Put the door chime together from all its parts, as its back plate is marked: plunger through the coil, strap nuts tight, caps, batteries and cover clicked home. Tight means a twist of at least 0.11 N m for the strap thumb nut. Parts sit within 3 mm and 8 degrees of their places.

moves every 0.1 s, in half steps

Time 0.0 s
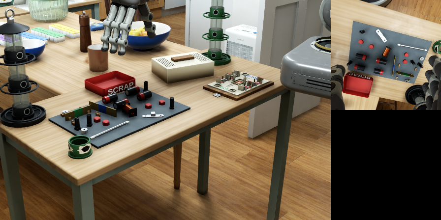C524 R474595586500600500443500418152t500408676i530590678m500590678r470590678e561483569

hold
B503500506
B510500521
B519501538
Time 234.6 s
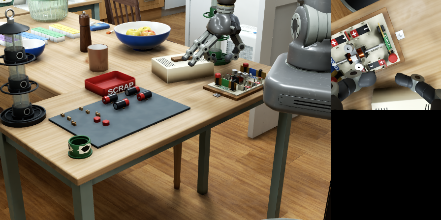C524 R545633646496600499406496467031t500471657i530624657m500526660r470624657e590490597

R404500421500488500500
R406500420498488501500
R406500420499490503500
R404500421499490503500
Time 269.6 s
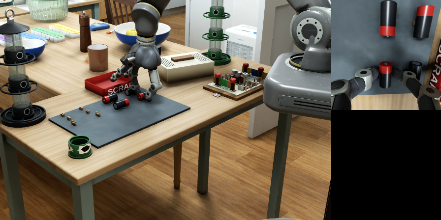C524 R480650616494600506431491572024t500474676i530625657m500522679r470625657e544505592

Rt500505500m500500499
Rt500501500m500497499
Rt500509497i500498502m500484494r500498502
Rt500517493i500495505m500470487r500495505
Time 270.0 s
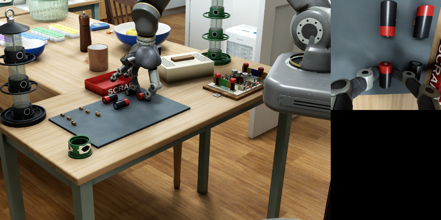C524 R480650616494600506431491572020t500476676i530624658m500520678r470624658e544505592

Rt500524489i500491507m500463481r500492507
R502496499500502500500i500492507r500492507
R503476501500506500500i500492506r500492506
R510452502500514500500i500492506m500464481r500492506
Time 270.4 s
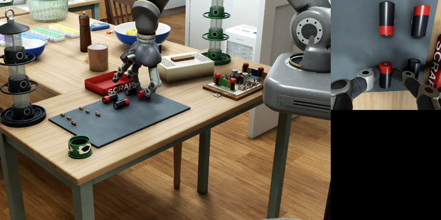C524 R480646616494600507434491574018t500478675i530613666m500519678r470614666e545504591

R534430511497538499500i500492505r500493505
R559424519497560497500i500492505r500494504
R580436525497574497500i500494504r500497502
R592456528495582498500i500493504r500498501
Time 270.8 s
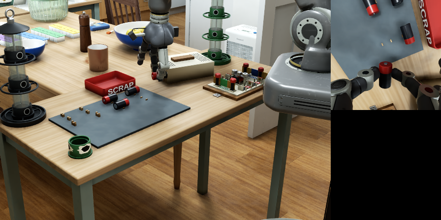C524 R494632620498600506476494597018t500478675i530605672m500519678r470608670e556494584

R598472531495586498500i500495502r500498501
R599482533495588498500
R596488530494590501500i500497501r500496502e543482493
R596494530495592503500i500495502r500496502
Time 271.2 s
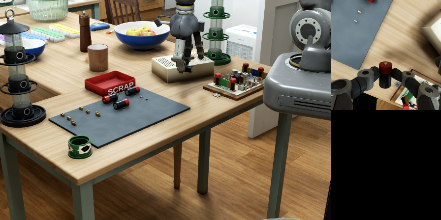C524 R514628626500600502535498594018t500478675i530600674m500519678r470605672e567489580

R598498531496592502500
R595498529496592502500i500496502r500496502
R595500529496592502500
R596500530497592503500
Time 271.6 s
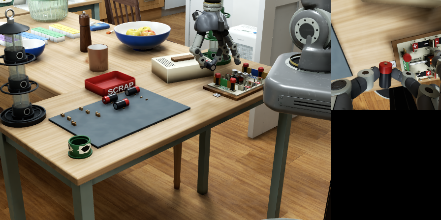C524 R535628633498600499588502547018t500478675i530595676m500519678r470600674e575486578

R598500530499590503500r500497501
R599498529499588503500
R601500528500586504500r500497501
R603500532502584504500
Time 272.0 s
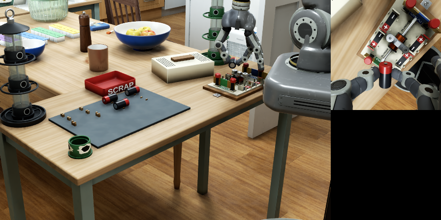C524 R560628640494600501595507470018t500478675i530594677m500519678r470596676e581484577

R605502531503578503500
R602508530503570501500
R576536522500550500500
R544562515502528499500
